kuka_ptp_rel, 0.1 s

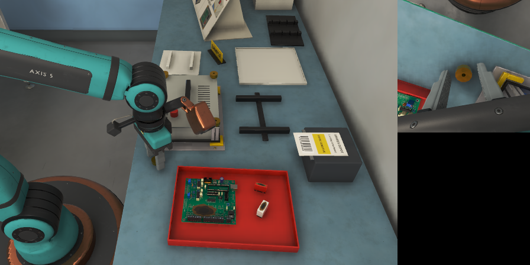R joints -14 -21 133 0 67 -25, 409 85 16, 0 0 -100, -63 78 0, 42. Camera 582 -466 671, -8 70 -70, 99 11 0

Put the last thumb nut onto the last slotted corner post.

; hold
